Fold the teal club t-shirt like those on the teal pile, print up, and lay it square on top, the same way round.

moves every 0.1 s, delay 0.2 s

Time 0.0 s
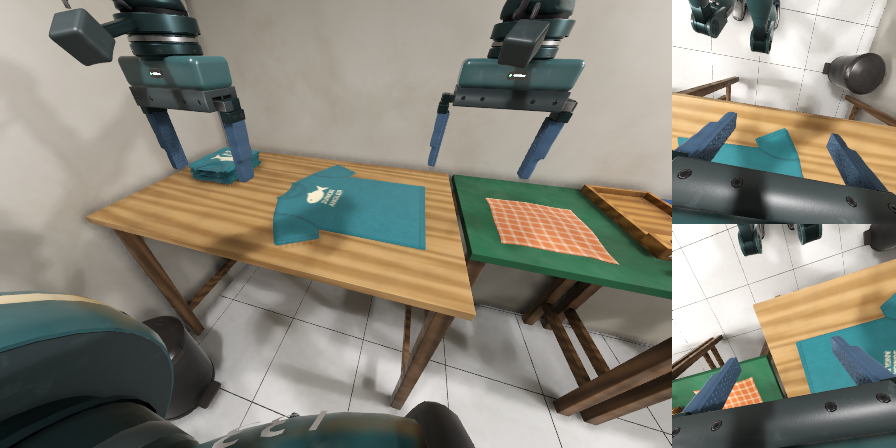C537 R549530332500600501407500536110e585489267 L454531328499600500407499536110e393489286 E521537

hold
B501501500
B505505501
B509510502
B514516504
B518521505
B522525506
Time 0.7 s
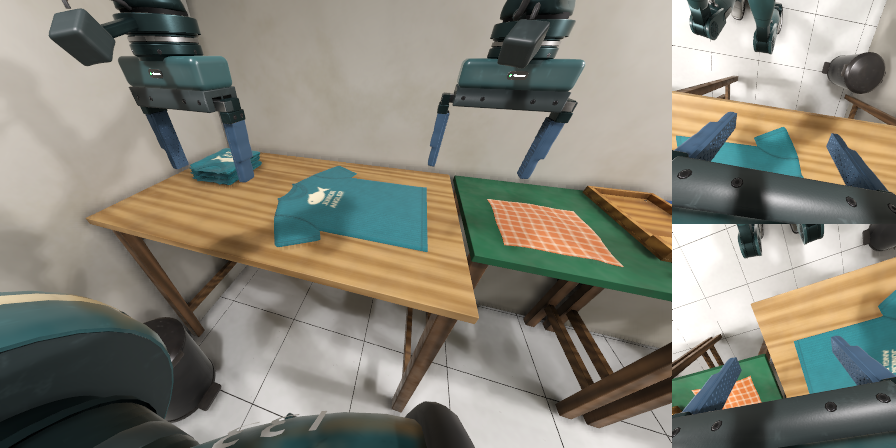C537 R549530332500600501407499536110e584489267 L454531328499600500407499536110e393489286 E521537

B526529506
B529532507
B531535507
B532537508
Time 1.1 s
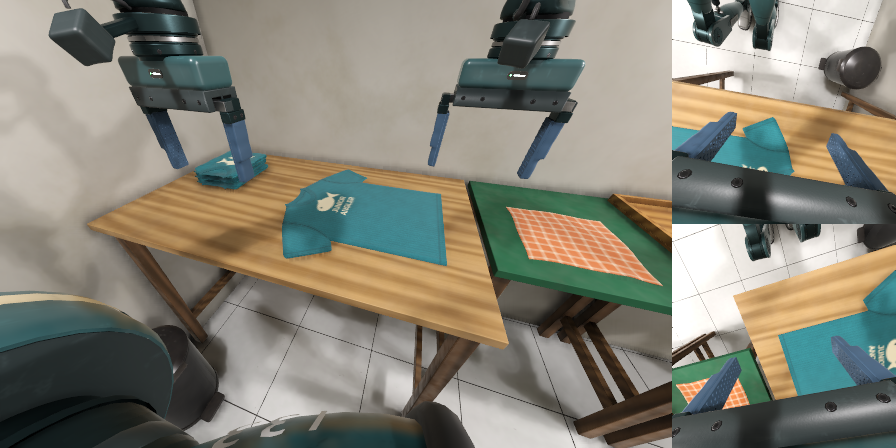C537 R549530332500600501407499536110e584489267 L454531328499600500407499536110e393489286 E521537

B533538508
B534538509
B534538509
B532536508
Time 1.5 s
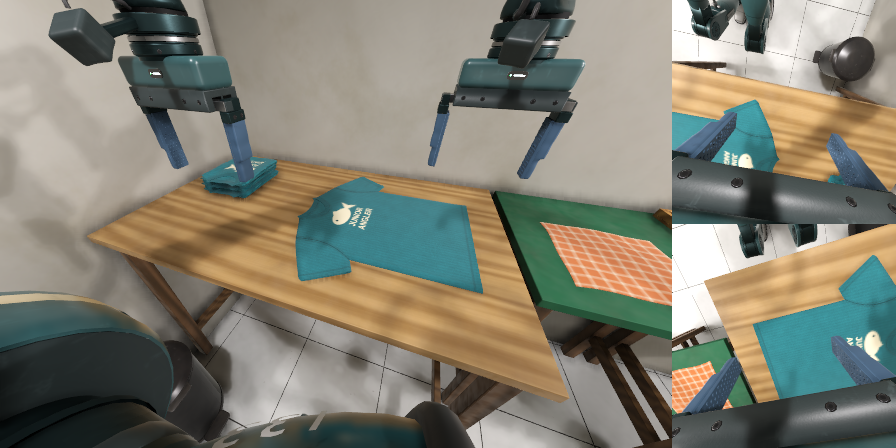C537 R549530332500600501407500536110e585489267 L454531328499600500407499536110e393489286 E521537

B531535508
B529532507
B526529506
B523525505
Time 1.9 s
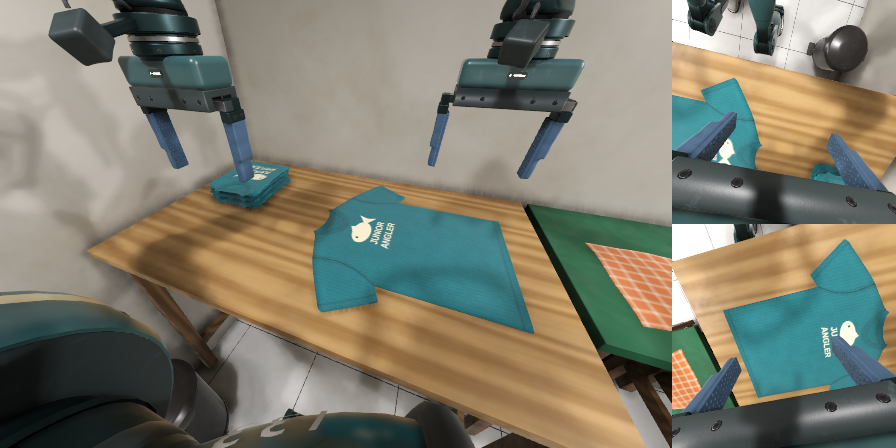C537 R549530332500600501407500536110e585489267 L454531328499600500407499536110e393489286 E521537

B518521505
B514517504
B510511503
B506506501
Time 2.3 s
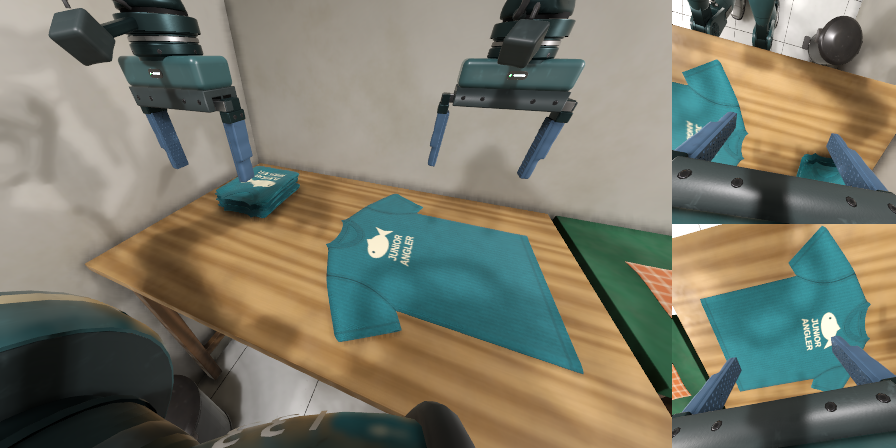C537 R549531332500600501407500536110e584489267 L454531328499600500407499536110e393489286 E521537

hold
hold
hold
hold
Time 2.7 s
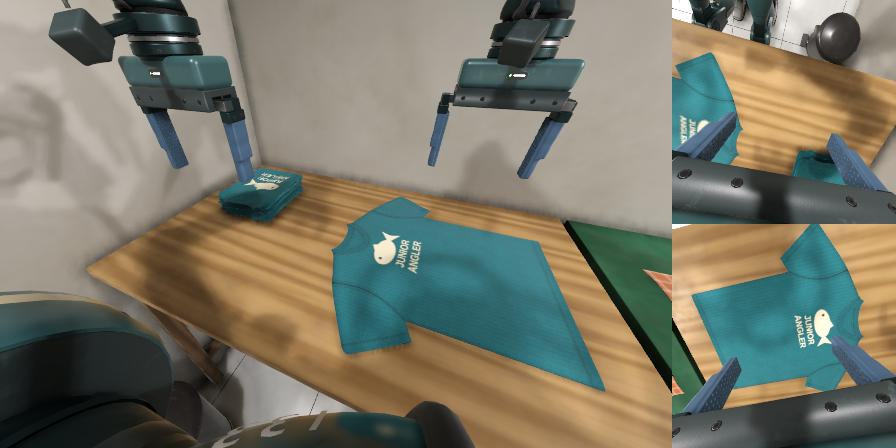C537 R549531332500600501407500536110e584489267 L454531328499600500407499536110e393489286 E521537

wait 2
E504509
E513532
E527564
E538592
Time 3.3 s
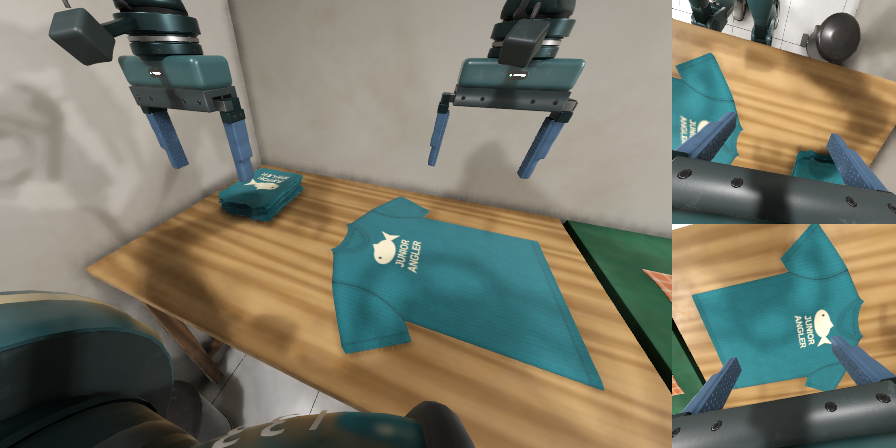C537 R549530332500600501407500537110e585489267 L454531328499600500407499536110e393489286 E521537

E544604
E539594
E527565
hold
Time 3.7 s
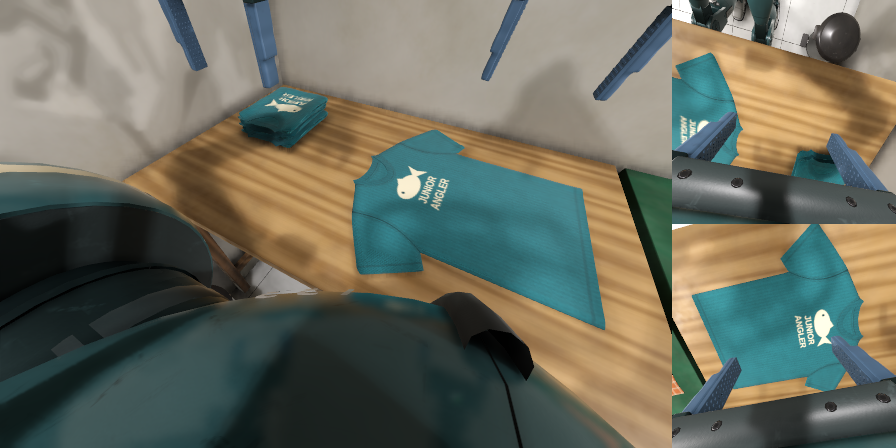C556 R562525329500600501413500548110e588484259 L467525338499600500412499548110e402484304 E529556

hold
hold
hold
hold
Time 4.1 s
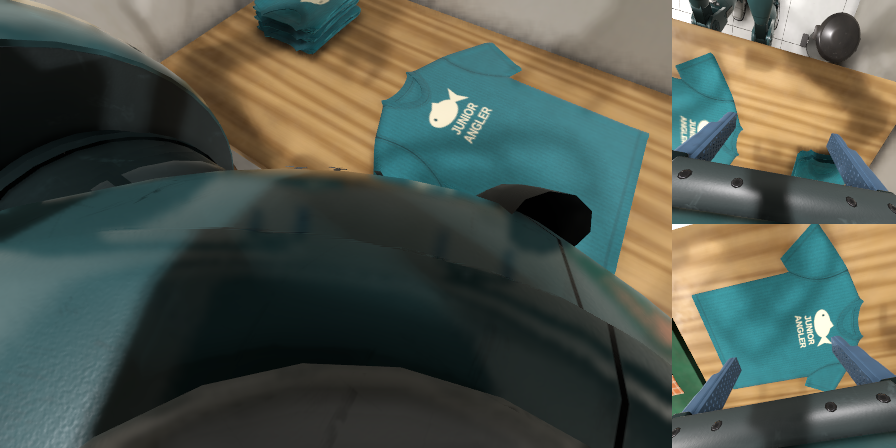C568 R570523327500600501417500556110e590481255 L477523344499600500417499556110e408482317 E534568

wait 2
E486487
E459461
E426430
E402408
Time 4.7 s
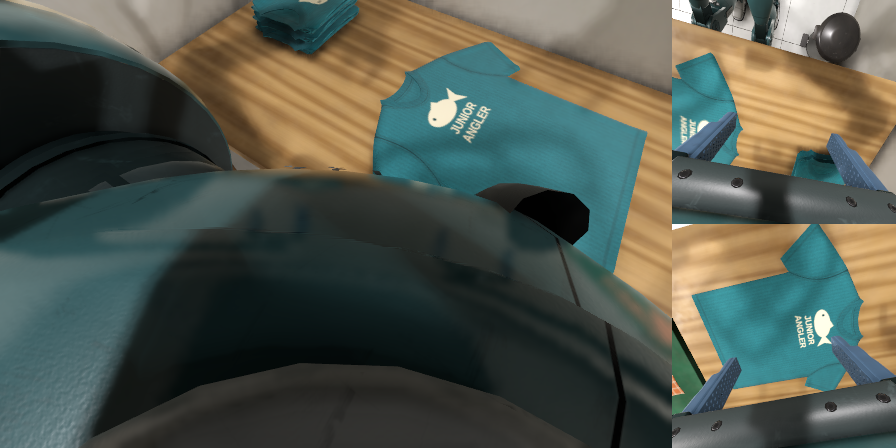C567 R568523328500600501416500554110e590481257 L474523343499600500416499554110e406482315 E533567

E397403
E414418
E445448
hold
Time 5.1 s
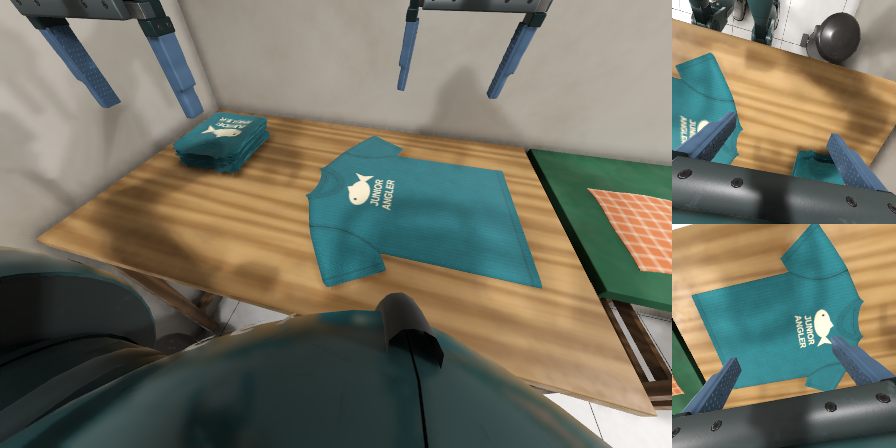C547 R530528342500600501402500519110e577486284 L437528321499600500402499519110e385486269 E511547

hold
hold
hold
hold
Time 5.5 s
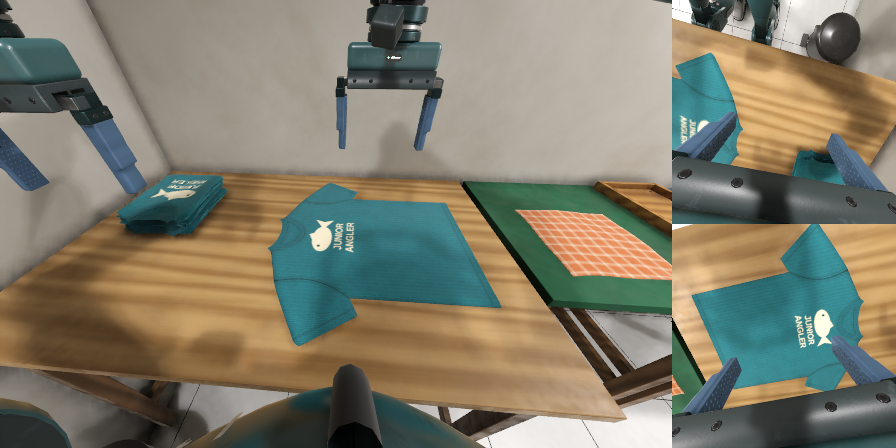C539 R515530343500600501400500505110e569488292 L426530310499600500400499505110e382489251 E503539

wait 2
R498501500500500501500
R494502499499501503500
R488504497497501506500
R482505495496502510500
R476505494495503513500e503506504
R471505492493504516500e502507505
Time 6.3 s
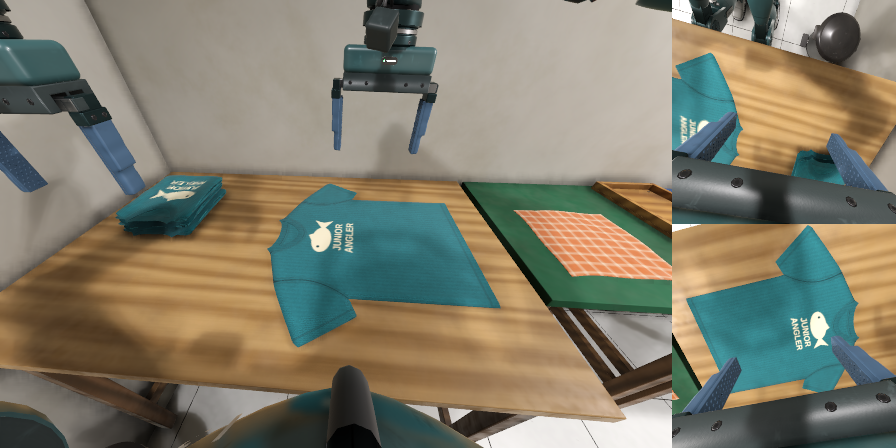C539 R512531343495600499400495506110e569489293 L426530309499600500400499505110e382489251 E503539

R465503490491505519500e503510507
R460500489489506522500e505514509
R457495488486508524500e505515509
R456490487483510526500e505517510
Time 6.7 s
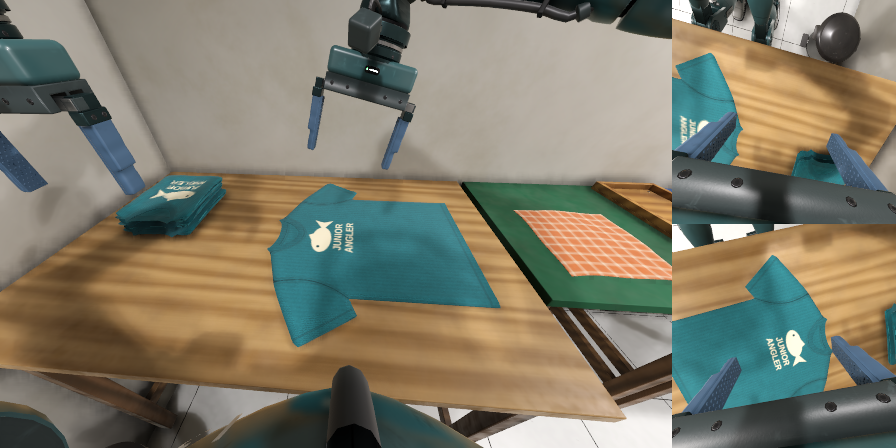C539 R500533340473596490404474513110e571492296 L426530309499600500400499505110e382489251 E503539

R456482488480512527500e507519510
R457474490476514529500e507522511
R460466495471516530500e508523510
R466460502467518530500e508525510
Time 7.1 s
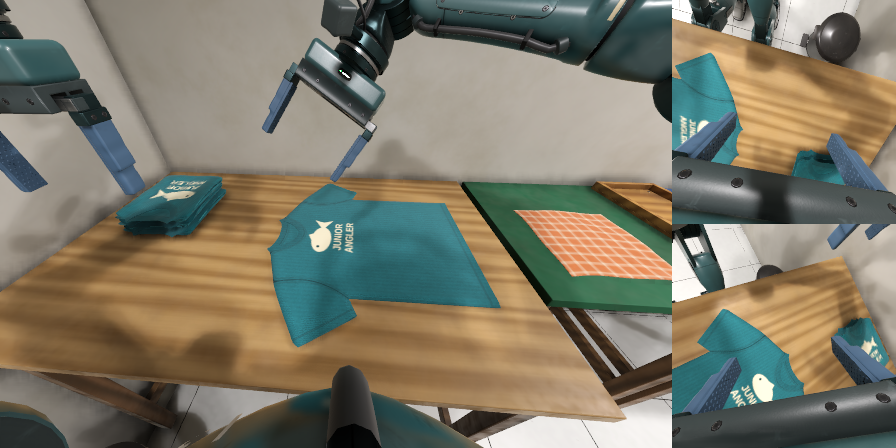C539 R482528334438575476423447535110e573499300 L426530309499600500400499505110e382489251 E503539

R474453510462519530500e508527510
R484452520458519529500e509530509
R493454530454518528500e508530508
R503458540450517527500e509531506
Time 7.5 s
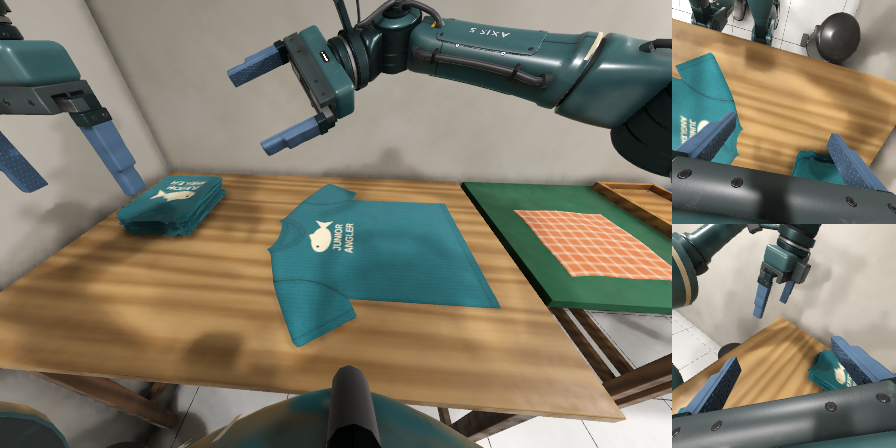C539 R467512335408527471461449577110e576510304 L426530309499600500400499505110e382489251 E503539

R511465548448516526500e508529505
R516475551448515523500e508527503
R517487551448513520500e506523502
R516499546449510517500e505520501
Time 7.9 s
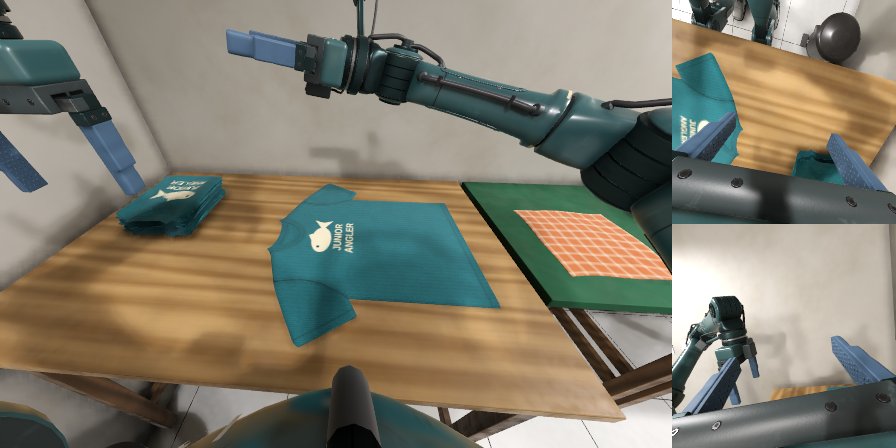C539 R467494350403476496494507600110e579522307 L426530309499600500400499505110e382489251 E503539

R513511541449508515500e502517502
R509522533449505512500
R505533524448502509500
R501541513449499506500e502514500
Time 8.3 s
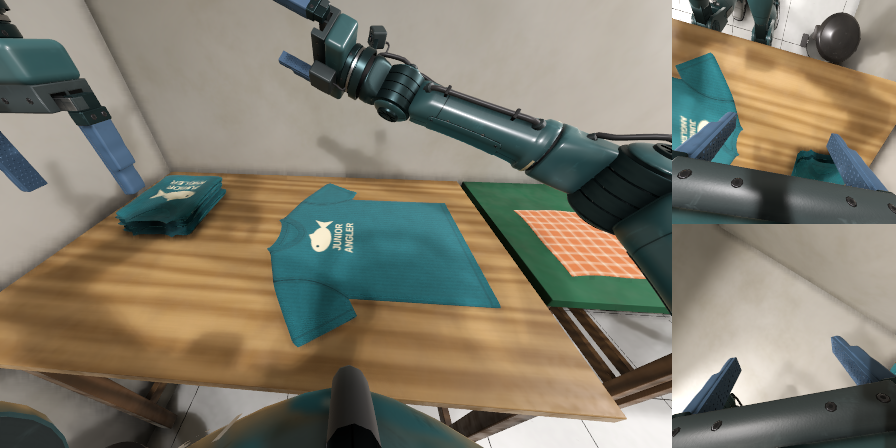C539 R473492368412463531499566575110e581529307 L426530309499600500400499505110e382489251 E503539

R497547500449496503500e503513499
R493549485450492501500e503514500
R492548472451489499500e503513499
R493549462453487496500
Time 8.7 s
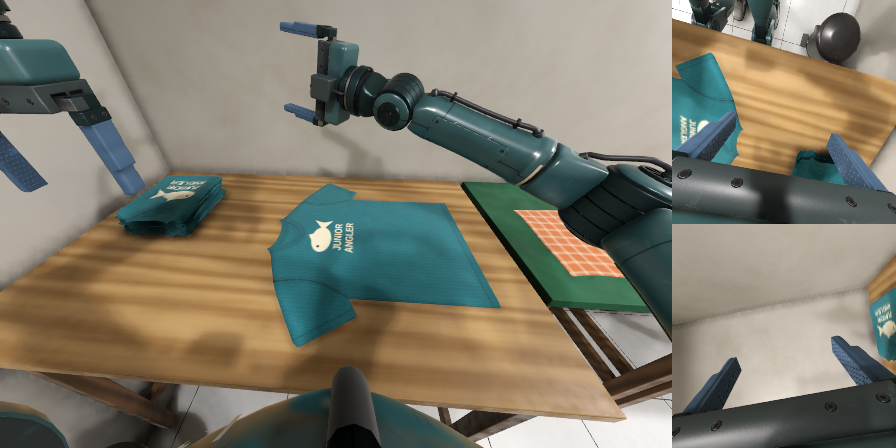C539 R475509376416491553489599500110e582535307 L426530309499600500400499505110e382489251 E503539

R499550460456488491500
R512555469462491484500e506498498
R533564490470497475500e509488497
R558568515479504468500e512479494
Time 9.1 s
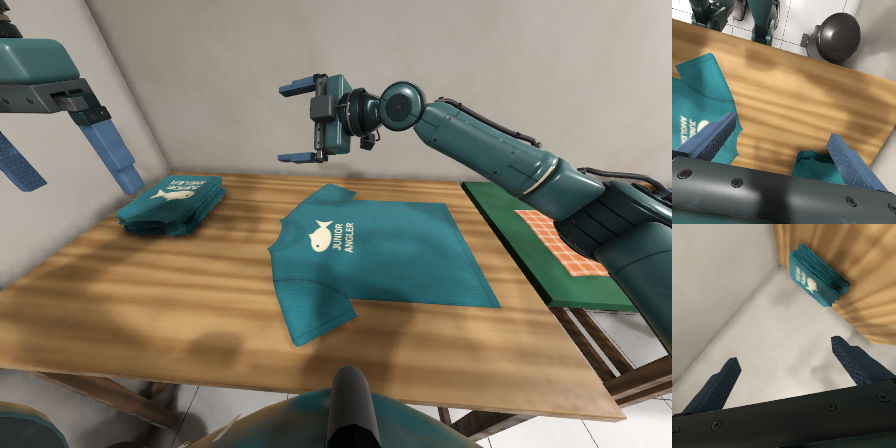C539 R472527364409522536497581442110e583540307 L426530309499600500400499505110e382489251 E503539

R577562529486509466500e512473494
R587550530489512467500e511473493
R591535525489513470500e511475492
R591525517489513473500e510477491
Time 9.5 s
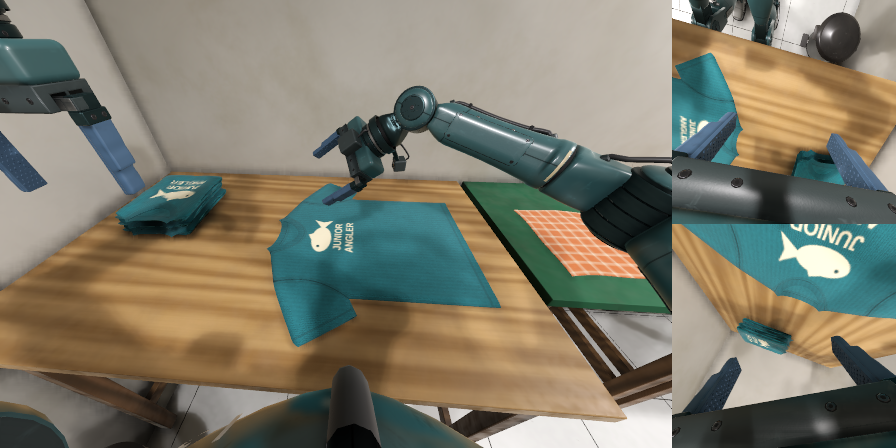C539 R494556364430569519521545413110e588533305 L426530309499600500400499505110e382489251 E503539

R589516511490513476500e510478491
R584508505490513479500e509481491
R575502500491513482500e507483492
R568499497492512484500e506486493
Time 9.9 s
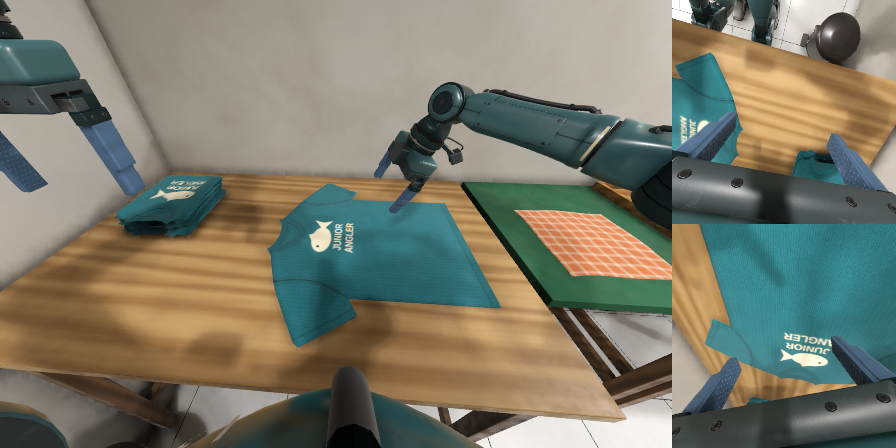C539 R527568372462591516519525405110e592523301 L426530309499600500400499505110e382489251 E503539

R558496495493510487500e505488493
R550494493493509490500e504490494
R542493492494508492500e504492495
R531494493496506494500e504494496
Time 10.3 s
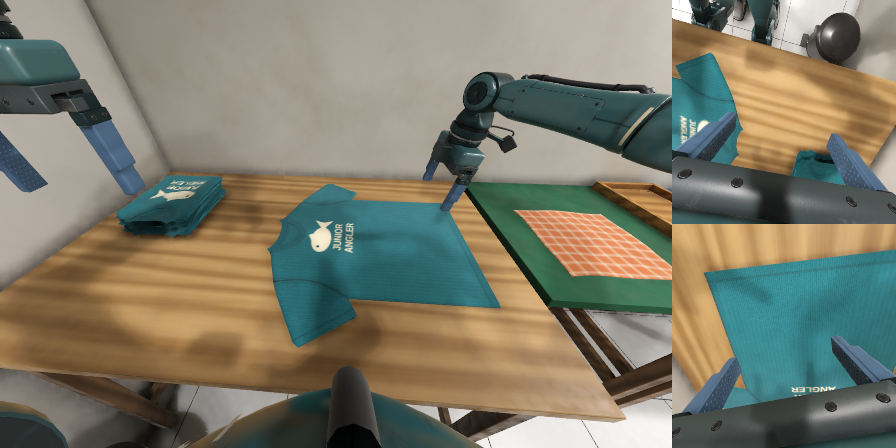C539 R561568371489599507504508400110e595517298 L426530309499600500400499505110e382489251 E503539

R522496495497505495500e502495497
R514498497498503497500e500497500
R506499499
hold
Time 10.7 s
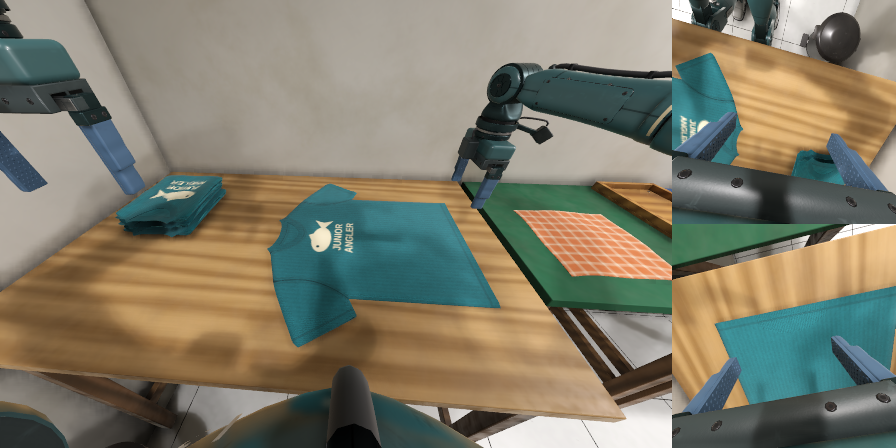C539 R575566368499600501494501400110e597515296 L426530309499600500400499505110e382489251 E503539

hold
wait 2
L498499501501500499500
L495499502502499498500
L492498502502498498500e496504494
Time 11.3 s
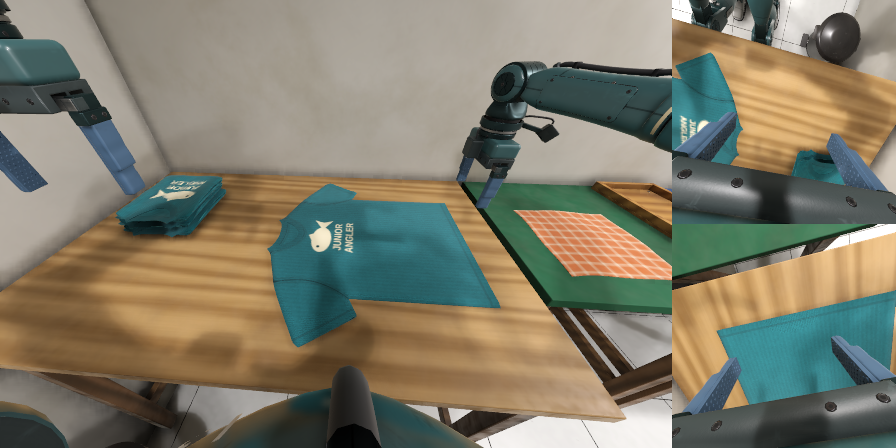C539 R577565368500600500493500400110e597514295 L426530309499600500400499505110e382489251 E503539

L489498503503498497500e495504491
L486497505504498496500e493507489
L483497506505497495500e491511488
L481497506506497494500e490514487
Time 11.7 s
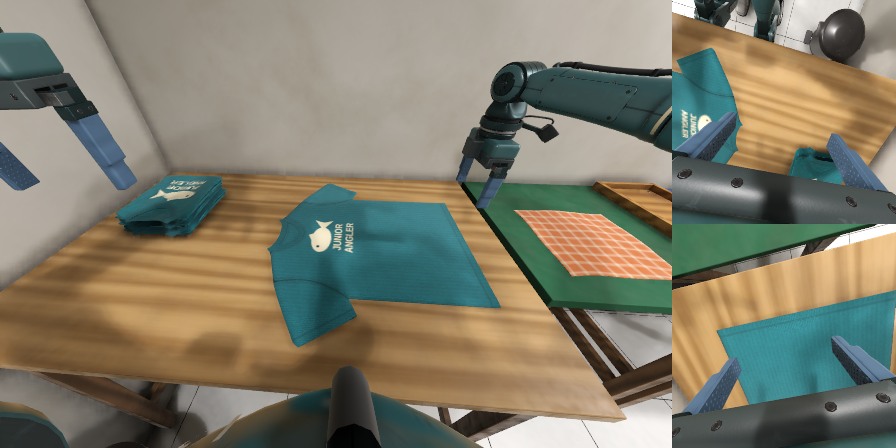C539 R577565368500600500493500400110e597514295 L423529310503600503400503503110e380491248 E503539

R500499500 L479497506507497493500e488516486
L476499507507497492500e487519486
L475501508508497492500e487522487
L475502509508497492500e487525488
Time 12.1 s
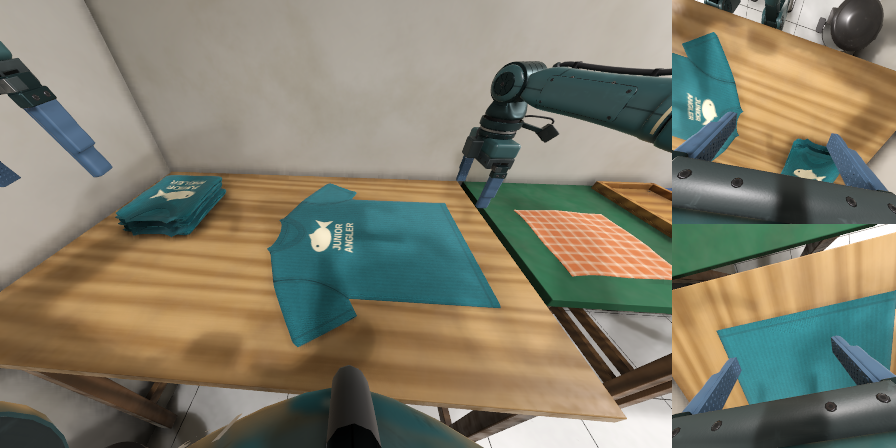C539 R577565368500600500493500400110e597514295 L415528313511599512401512499110e375496243 E503539

L475504510509498491500e488526490
L476506512509499491500e488528492
L477509513509499491500e489530496
L480511516509500491500e490532500
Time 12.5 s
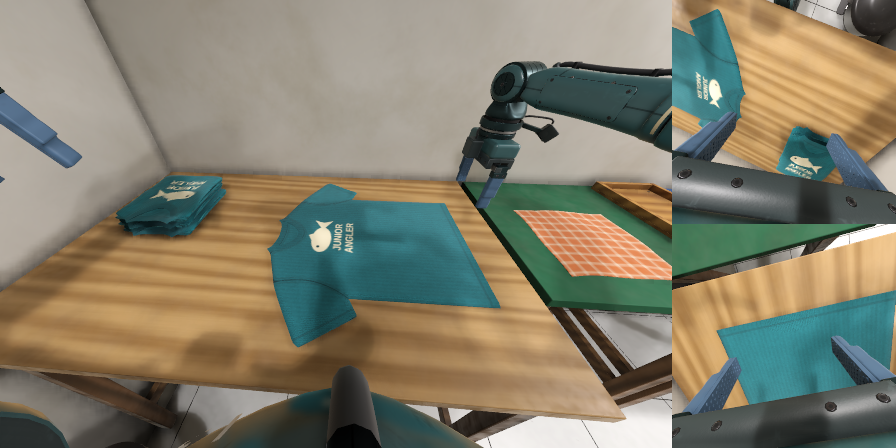C539 R577565368500600500493500400110e597514295 L405529317523594524403525498110e370507238 E503539

L484513519509502491500e491533505
L489516522509505491500e492535511
L495523527507508491500e493538520
L504531532505512491500e497538530
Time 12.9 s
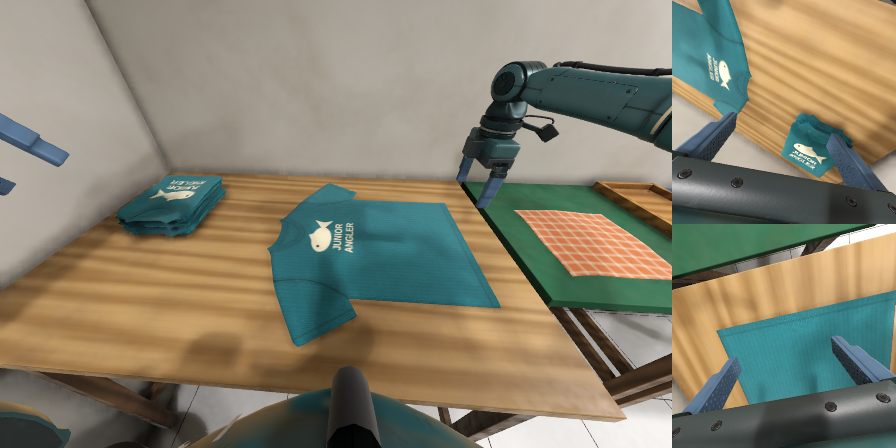C539 R577565368500600500493500400110e597514295 L396533323536586536407538503110e365520238 E503539

L516537536504516492500e501537538
L527541537503519493500e505537546
L538539537503522495500e510526549
L547535537503523498500e516518553
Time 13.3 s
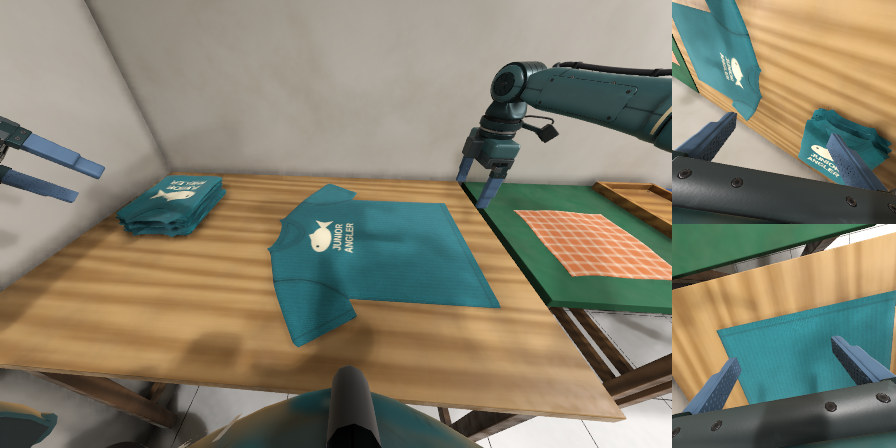C539 R577565368500600500493500400110e597514295 L398545336553577535415549522110e364536250 E503539

L553530534503524500500e521512554
L556528530504525503500e525505553
L558525527505526505500e529498551
L557521522505525507500e532491549
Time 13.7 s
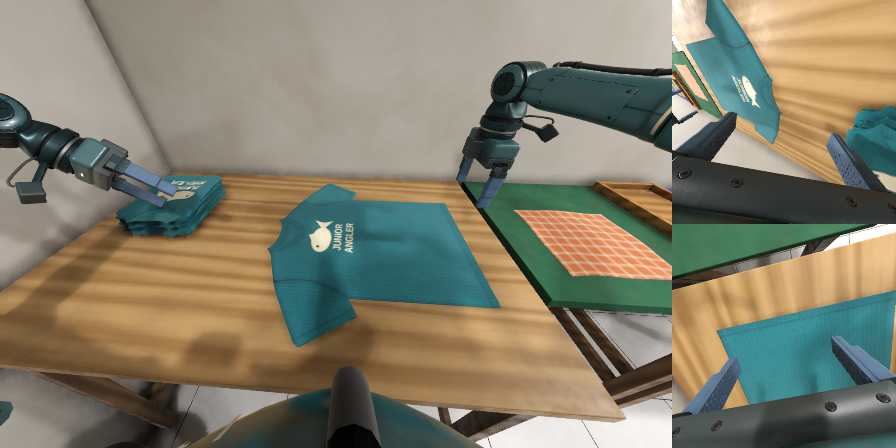C539 R577565368500600500493500400110e597514295 L416560351566573517430551550110e370545272 E503539

L554517518506525509500e534487544
L549513515507524511500e535482539
L545510513507523512500e537479536
Re500499499 L539507512507522514500e538476530
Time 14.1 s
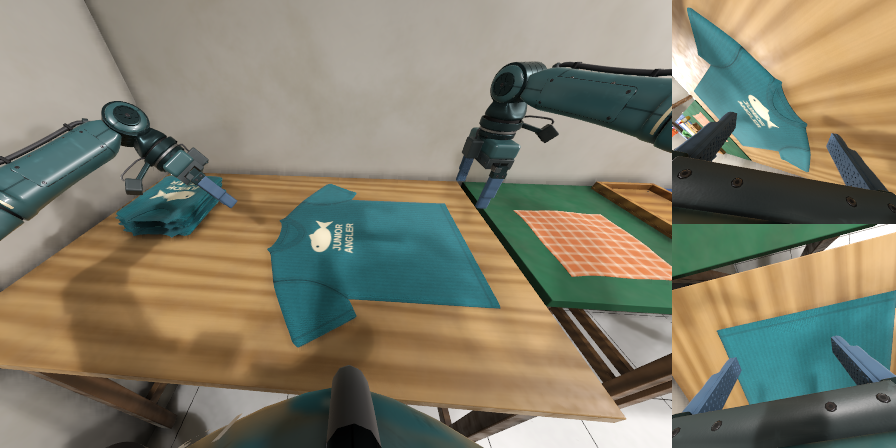C539 R577565368500600500493500400110e597514295 L440570361562579498450541577110e384543293 E503539

L532504511508521515500e537474524
L526501511508519515500e536472519
L520497510507516514500e534474515
L516495510507515514500e532474510
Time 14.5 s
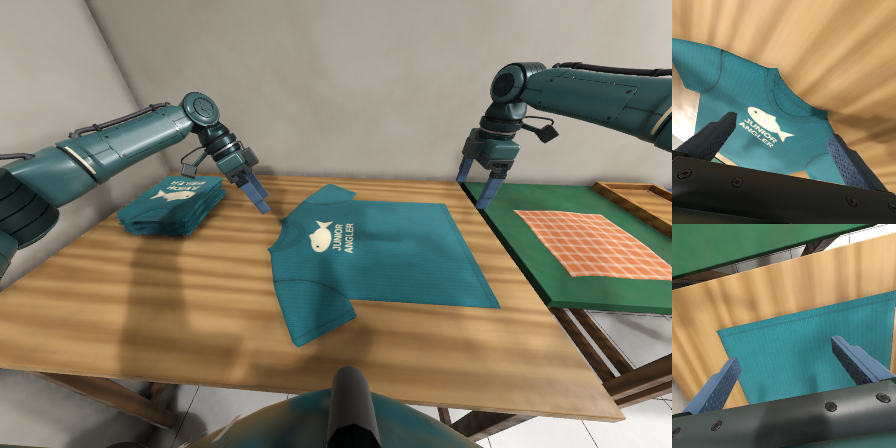C539 R577565368500600500493500400110e597514295 L457573367542590489473524593110e400532306 E503539

L512493510507513513500e529476507
L509491510507512513500e527479505
L506490509506510512500e524483503
L504490508506508510500e519484501
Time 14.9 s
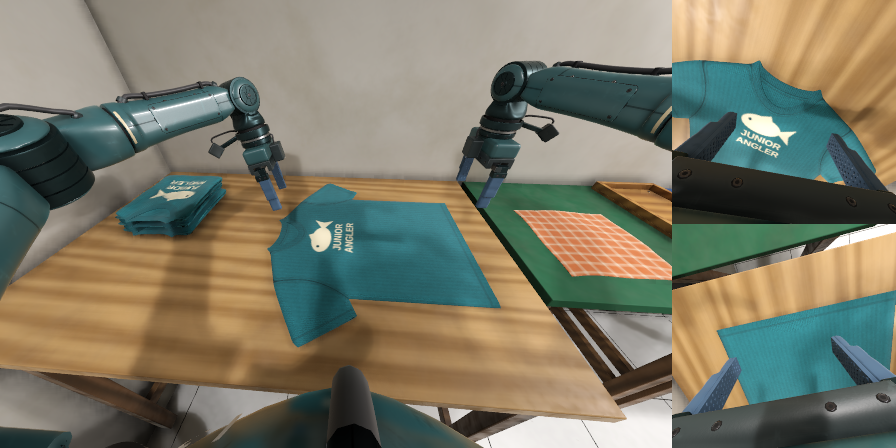C539 R577565368500600500493500400110e597514295 L464571371521597491492511599110e414521311 E503539

L503491507505507508500e516486500
L502492505504505506500e513489501
L501494503502503505500e509494500
L500496502502502503500e505496500
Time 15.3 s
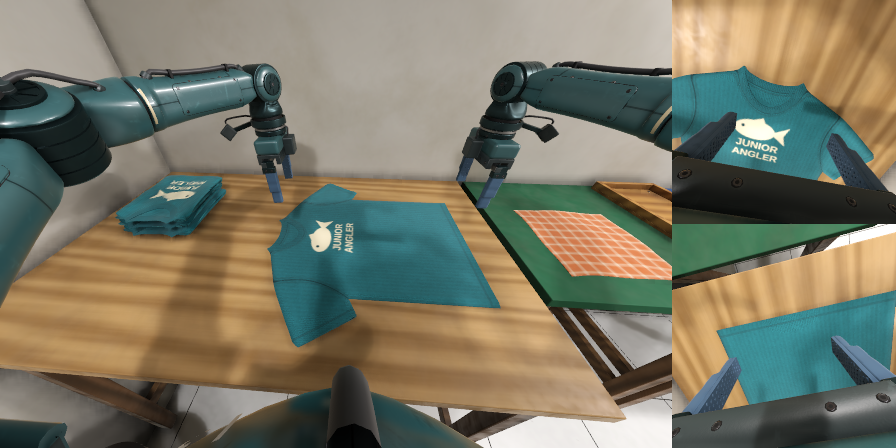C539 R577565368500600500493500400110e597514295 L466567374505600498504502600110e423515312 E503539

Le502498500
L500500500500500500500
hold
hold
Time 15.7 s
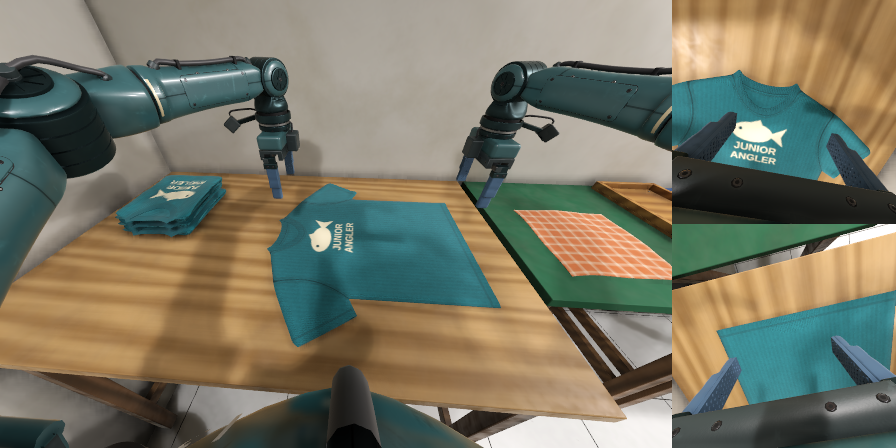C539 R577565368500600500493500400110e597514295 L466565375500600500507500600110e426513312 E503539

R501506504500500500493 L501507504500500500493
R501513508500500500484 L501513507500500500484
R501518510 L501518510
R501518511500500500486 L501518510500500500483
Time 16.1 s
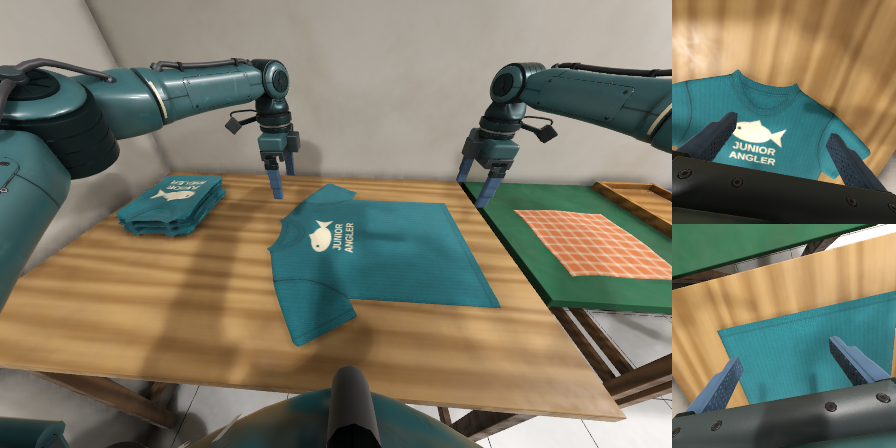C539 R577566369500600500493500400100e597514296 L467567376500600500507500600104e426513313 E503539

R501520512 L501520511
R502523514500500500482 L501522512500500500482
R502524514 L501524513
R502524513500500500477 L501525512500500500476
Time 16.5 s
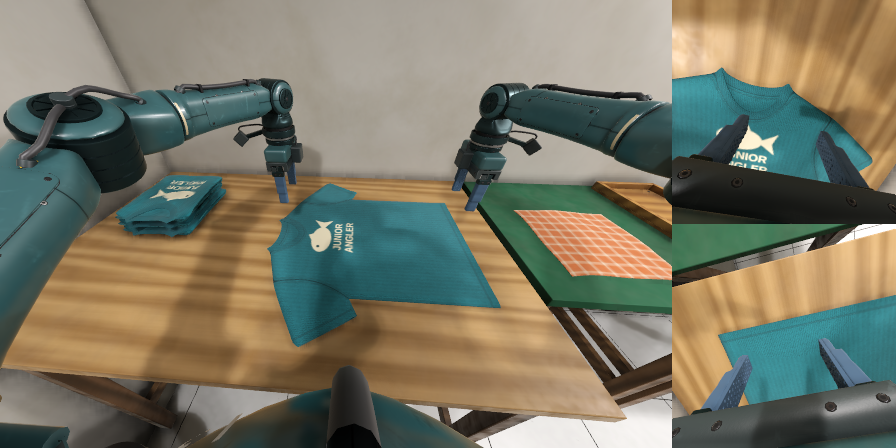C539 R577575374500600500493500400078e593519300 L467575381500600500507500600078e430519315 E503539

R501523511 L501524510
R500523509 L500523508
R501520506 L500520506
R501518504 L501518504
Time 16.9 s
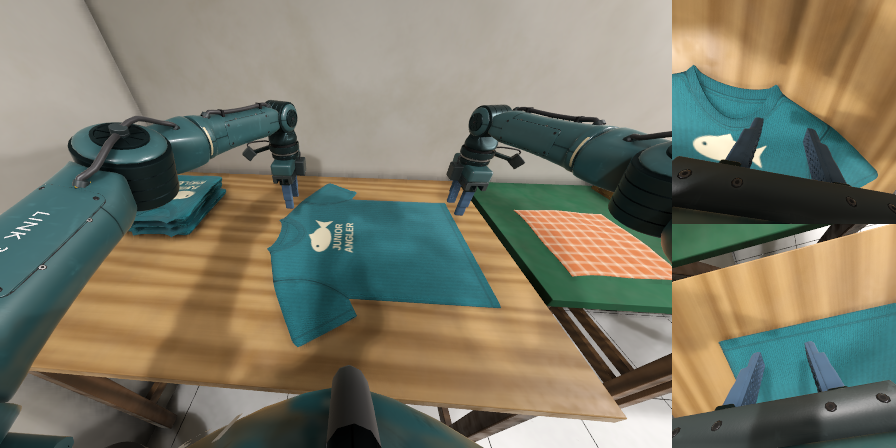C539 R578585379499600499493499400050e588526304 L467585385500600499507501600050e436526317 E503539

R500515503 L501515502
R499514502 L500514502
R500511501 L500511502e503504499
R501510501 L500509501e503501500
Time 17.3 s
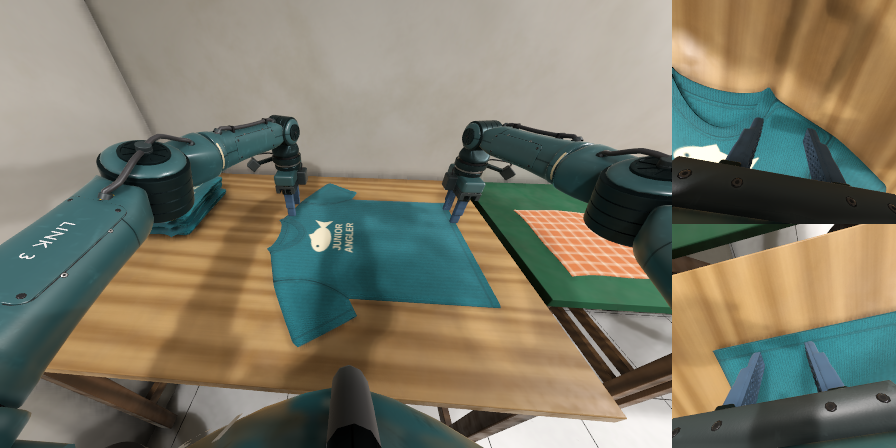C539 R578592380500600500493500400050e585531306 L467592387500600500507500600050e439531318 E503539

R501507501 L500506501
R500505501 L500506501
R500504500 L500504500
R500504500 L500503500
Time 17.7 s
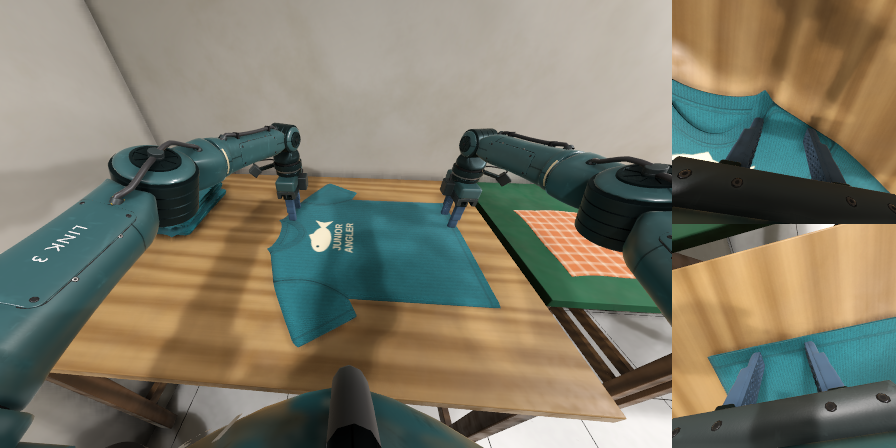C539 R578596381500600500493500400050e584534306 L467596387500600500507500600050e441533318 E503539

hold
hold
hold
R500504500500500500492 L500502500500500500492
R500503500500500500490 L500502500500500500490
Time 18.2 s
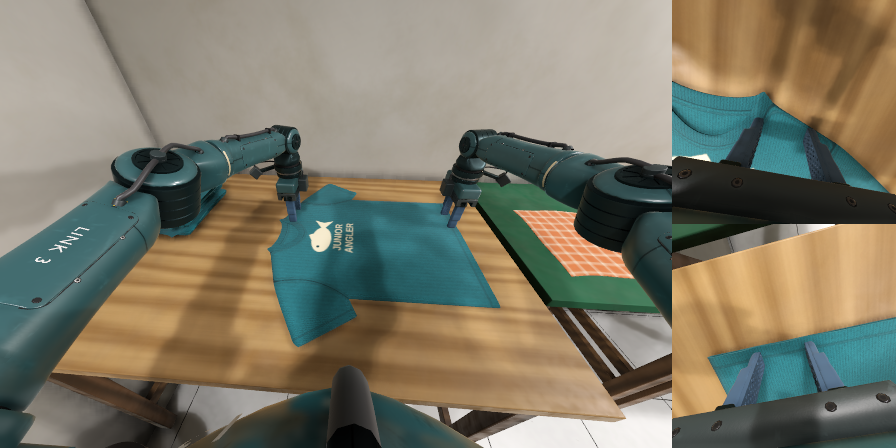C539 R578596381500600500493500400050e584534307 L468597388500600500507500600050e441534318 E503539

R500503500500500500490 L500502501500500500492
hold
hold
hold
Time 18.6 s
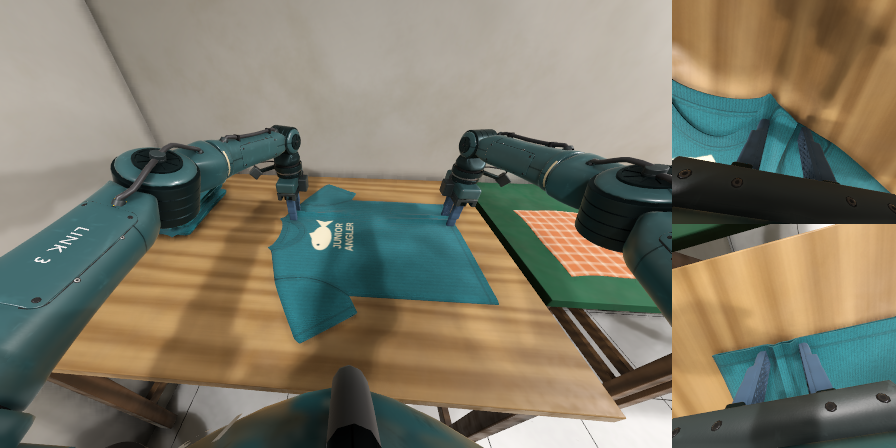C539 R578596381500600500493500400036e584534307 L468597388500600500507500600036e441534318 E503539

R500503500500500500494 L500502501500500500495
hold
hold
hold
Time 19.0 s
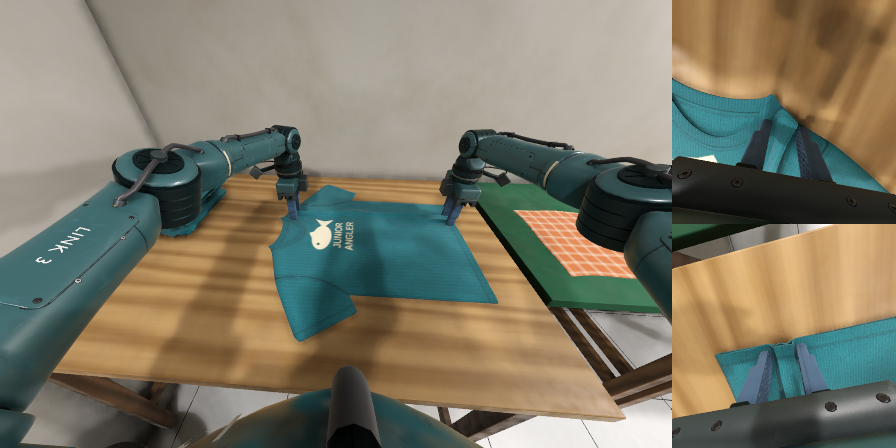C539 R578596381500600500493500400031e584534306 L468597388500600500507500600031e441534318 E503539

R501503500499500500494 L500502500500500500493
hold
hold
hold
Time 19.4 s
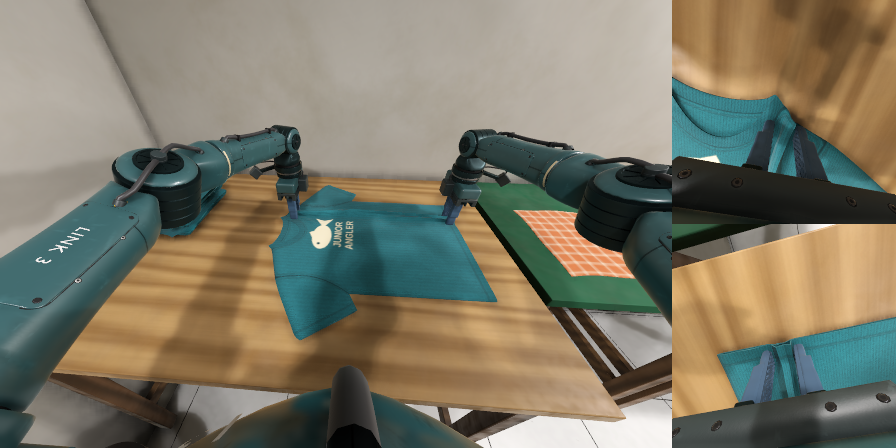C539 R578596381500600500493500400025e584534307 L468597387500600500507500600024e441534318 E503539

R500503500500500500493 L500502501501500500494
hold
hold
hold
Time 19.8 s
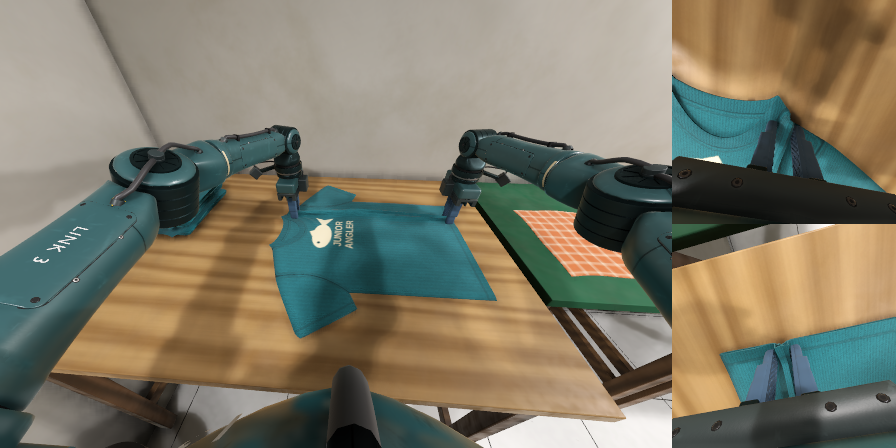C539 R578596381500600500493500400018e584534307 L468597388500600500507500600019e441534318 E503539

R500503500500500500494 L500502500500500500494
hold
hold
L500503501
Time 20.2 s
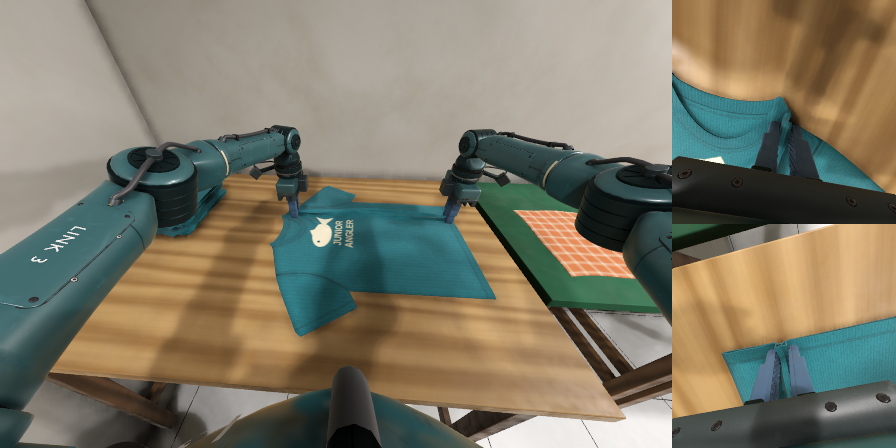C539 R578596381500600500493500400013e584534307 L468597387500600500507500600013e440534318 E503539

R501503500500500500494 L500503501499500500494
R501503500500500500494 L500502500499500500494
hold
hold
hold
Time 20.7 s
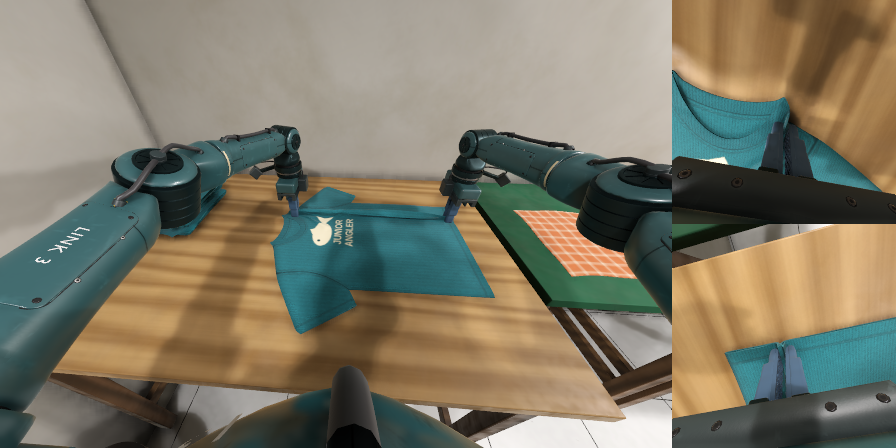C539 R578596381500600501493501400006e585534306 L468597388500600500507500600005e441534318 E503539

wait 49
R500500500e502495499 L500499501501500500500
R500496500502500499500e506491497 L499495502503500500500e489493499
R500492501503500499500 L499492502504500500500
R500490501504500500490 L499490501504500500500
